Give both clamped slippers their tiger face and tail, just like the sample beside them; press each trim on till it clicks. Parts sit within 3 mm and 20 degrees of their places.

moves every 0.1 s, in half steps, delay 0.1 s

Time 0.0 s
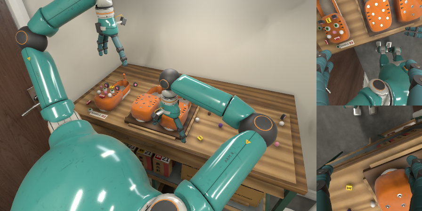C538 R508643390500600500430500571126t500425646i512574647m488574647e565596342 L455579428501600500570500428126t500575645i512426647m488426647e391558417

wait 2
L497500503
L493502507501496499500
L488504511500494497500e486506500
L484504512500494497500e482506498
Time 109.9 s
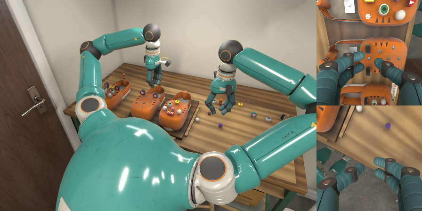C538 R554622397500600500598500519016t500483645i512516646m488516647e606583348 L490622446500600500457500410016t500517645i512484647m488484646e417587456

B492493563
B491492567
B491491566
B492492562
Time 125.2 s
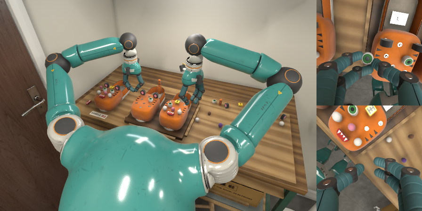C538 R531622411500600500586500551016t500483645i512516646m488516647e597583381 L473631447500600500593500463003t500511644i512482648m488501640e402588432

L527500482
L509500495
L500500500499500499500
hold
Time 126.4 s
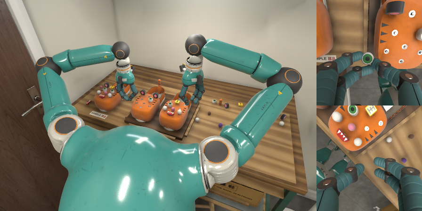C538 R531622411500600500586500551016t500483645i512516646m488516647e597583381 L457639437500600500590500457003t500512644i512482647m488501640e382592424

L447578482e443520466
L463572488
L479560492
L492542497
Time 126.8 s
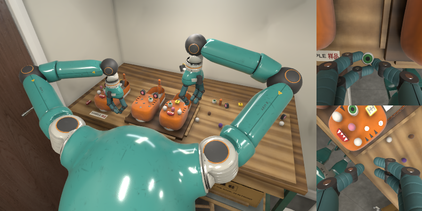C538 R531622411500600500586500551016t500483645i512516646m488516647e597583381 L447655433500600500590500457003t500512644i512482647m488501640e373597419

L497526500
L500516500
L500510500
L500508500
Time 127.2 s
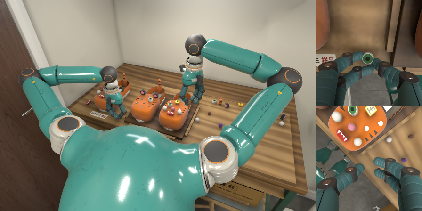C538 R531622411500600500586500551016t500483645i512516646m488516647e597583381 L446660433500600500590500457003t500512644i512482647m488501640e373598419

L500506500t500490496i500521491
Lt500496499i500507498
Lt500501500i500499500m500499500
Lt500502499i500498500m500497500
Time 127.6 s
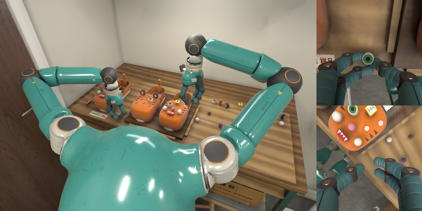C538 R531622411500600500586500551016t500483645i512516646m488516647e597583381 L446661433500600500590500457004t500513644i512482647m488501640e373598419

Lt500503500i500497500m500496501
Lt500504500i500496500m500495501
Lt500508501i500494500m500485504
Li500497499m500484505
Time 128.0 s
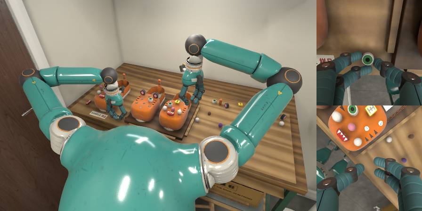C538 R531622411500600500586500551016t500483645i512516646m488516647e597583381 L446661433500600500590500457012t500517644i512478647m488497641e373599419

Li500500499m500485505
Lm500490503
Lm500494502
Li500501500
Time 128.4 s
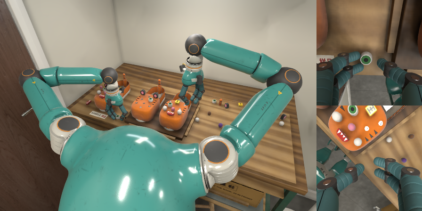C538 R531622411500600500586500551016t500483645i512516646m488516647e597583381 L446661433500600500590500457027t500523645i512477647m488481646e373599419

hold
Lm500499500
Lt500501501m500499500
hold
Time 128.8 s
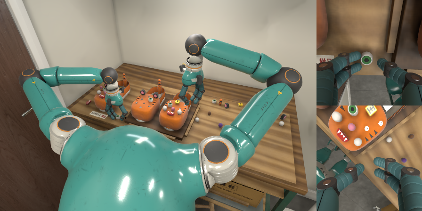C538 R531622411500600500586500551016t500483645i512516646m488516647e597583381 L446661433500600500590500457028t500523645i512477647m488478647e373599419

L500500506
L500502508
L500502508
L500502506
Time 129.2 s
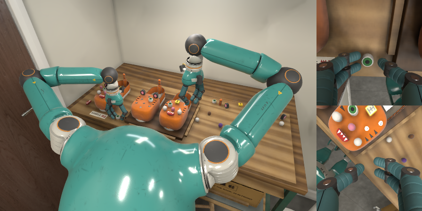C538 R531622411500600500586500551016t500483645i512516646m488516647e597583381 L446662435500600500590500457029t500524646i512477647m488478647e373599419

L500500503
hold
Lt500495500i500504500m500504500
Lt500494500i500505500m500505500
Lt500494500m500505500
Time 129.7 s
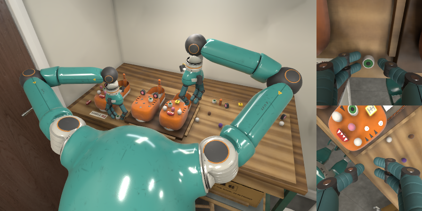C538 R531622411500600500586500551016t500483645i512516646m488516647e597583381 L446662435500600500590500457026t500522646i512479647m488479647e373599420

Lt500494500i500505500m500505500
Lt500494500i500505500m500505500
Lt500494500i500505500m500505500
Lt500499500i500502500m500501500
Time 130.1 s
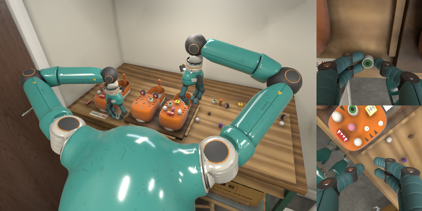C538 R531622411500600500586500551016t500483645i512516646m488516647e597583381 L446662435500600500590500457015t500516646i512484647m488484647e373599420

Lt500491496i500506498m500507497
Lt500483492i500512495m500513495
Lt500476487i500517492m500518492
Lt500478489
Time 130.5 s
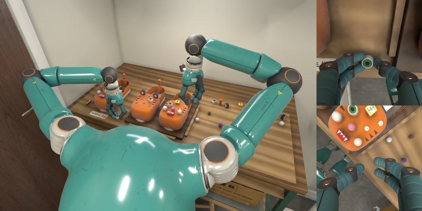C538 R531622411500600500586500551016t500483645i512516646m488516647e597583381 L446662435500600500590500457011t500513645i512485646m488485647e373599420

Li500518493m500518493
hold
hold
L504472502
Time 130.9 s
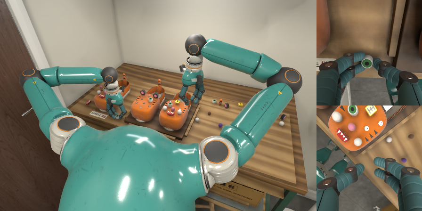C538 R531622411500600500586500551016t500483645i512516646m488516647e597583381 L446662435500600500590500457011t500513645i512485646m488486647e373599420

L511442503
L524422508
L538414511e538468519
L559420515e560466531
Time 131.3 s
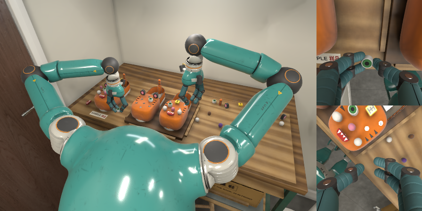C538 R531622411500600500586500551016t500483645i512516646m488516647e597583381 L451646436500600500590500457011t500513645i512485646m488486647e378594422

L575432520
L586448523
L590462525
L579472522
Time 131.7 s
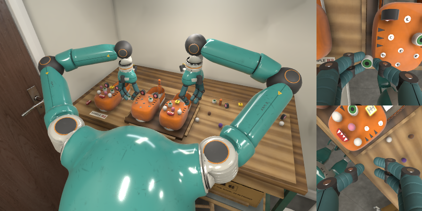C538 R531622411500600500586500551016t500483645i512516646m488516647e597583381 L469634441500600500590500457011t500513645i512485646m488486647e396589431

L560480517
L532490508
hold
L500500500
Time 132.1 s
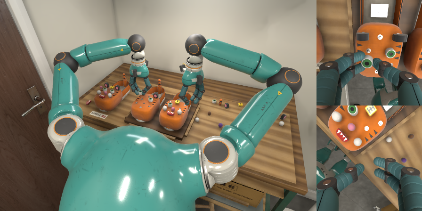C538 R531622411500600500586500551016t500483645i512516646m488516647e597583381 L477631443500600500590500457011t500513645i512485646m488486647e405588433

hold
L501502501
L503512503
L504522507
L503526506
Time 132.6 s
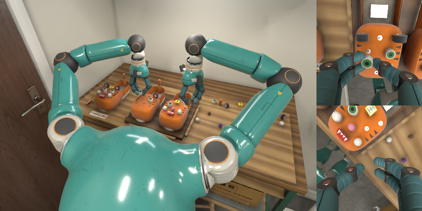C538 R531622411500600500586500551016t500483645i512516646m488516647e597583381 L478633444500600500590500457011t500513645i512485646m488486647e405589434

L501524501e496506501
L499522499e493500498
L500516500e494504500
L500516500
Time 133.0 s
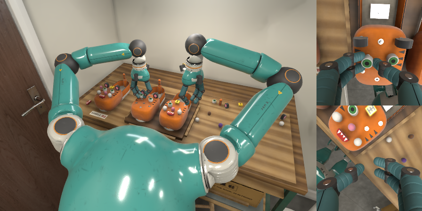C538 R531622411500600500586500551016t500483645i512516646m488516647e597583381 L478638444500600500590500457011t500513645i512485646m488486647e405590434

L500514500
L500518500
L499526499
L499526499
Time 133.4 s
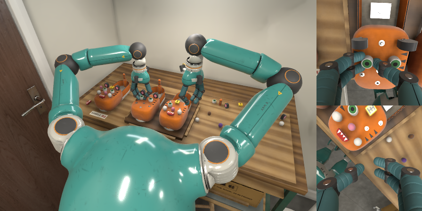C538 R531622411500600500586500551016t500483645i512516646m488516647e597583381 L478640445500600501590500457010t500513645i512485646m488486646e404591434

L497520500
L499506501
L499494501
L499494501
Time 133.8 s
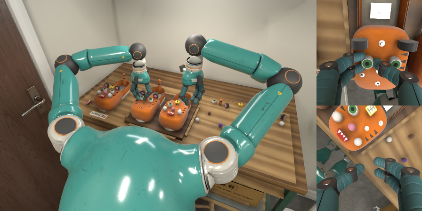C538 R531622411500600500586500551016t500483645i512516646m488516647e597584381 L478640444500600500590500457010t500513645i512485646m488486646e405591434

L500494500
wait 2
L500498500t500483492i500512495m500512495
Lt500494498i500504499m500504499
L500500500t500501500i500499500m500499500
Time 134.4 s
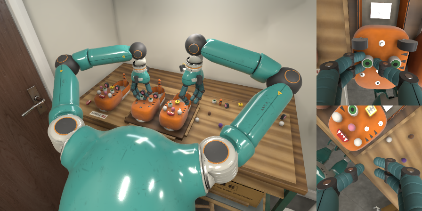C538 R531622411500600500586500551016t500483645i512516646m488516647e597583381 L478639444500600500590500457011t500514645i512485647m488486647e405591434

Lt500502500i500498500m500498500
Lt500503500i500497500m500497500
Lt500503500i500496500m500496500
hold
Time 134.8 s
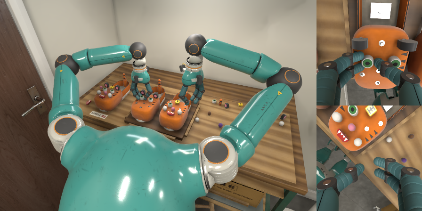C538 R531622411500600500586500551016t500483645i512516646m488516647e597583381 L478639444500600500590500457018t500517646i512482647m488483647e405591434

hold
L500488500t500502500i500500499
L496474501500498500500t500504500i500498500m500497500
L474468508500490500500t500511500i500491500m500490500
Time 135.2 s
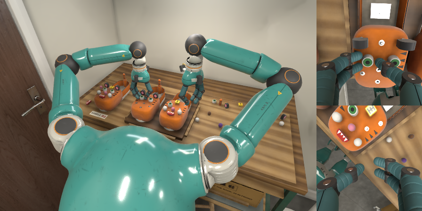C538 R531622411500600500586500551016t500483645i512516646m488516647e597583381 L478636445500600500590500457022t500520646i512480646m488481647e405590434

L449472516500478500500
L425484522500466500500
L409498526500458500500e426498469
L403506529500456500500e419500461
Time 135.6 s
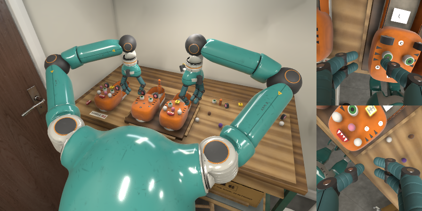C538 R531622411500600500586500551016t500483645i512516646m488516647e597583381 L463633449500600500598500480041t500529646i512472647m488471647e392589429

L403506529500456500500e426502460
L403506529500454500500
L402506530500454503500
L405504530500456503500
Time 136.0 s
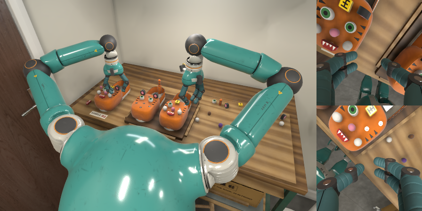C538 R531622411500600500586500551016t500483645i512516646m488516647e597583381 L441634455500600500599500514042t500530646i512471647m488471647e377590420

L405504530500456500500
L403504529500456500500
L403506529501456501500
L406514529501456501500
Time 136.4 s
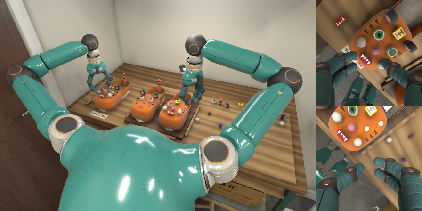C538 R531622411500600500586500551016t500483645i512516646m488516647e597583381 L420635461500600500589500546042t500530646i512471647m488471647e367592411

L410526528500458500500
L423546524500464500500
L433564520501470501500
L449562516500476503500
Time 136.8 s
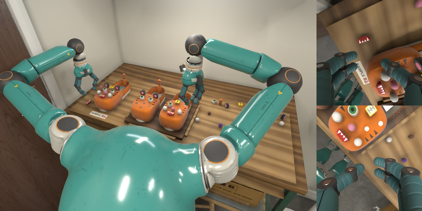C538 R531622411500600500586500551016t500483645i512516646m488516647e597583381 L403645466500600500573500569042t500530646i512471647m488471647e361594404

L462548512500482500500
L480526505500492500500
L493508501
hold
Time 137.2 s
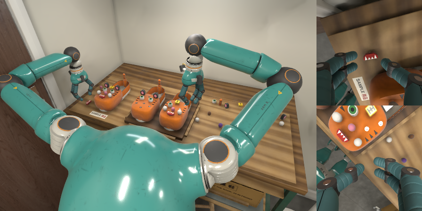C538 R531622411500600500586500551016t500483645i512516646m488516647e597583381 L397651468500600500567500575042t500530646i512471647m488471647e360595403

hold
hold
L504522502
L504542502500498500500
L501546501
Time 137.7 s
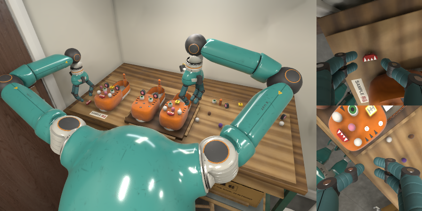C538 R531622411500600500586500551016t500483645i512516646m488516647e597583381 L398656468500600500566500575042t500530646i512471647m488471647e360596404

L501534501t500495500i500504500m500505500
L500522500t500494500i500505500m500506500
L500510500t500494500i500505500e501494499
L500504500t500494500i500505500m500506500
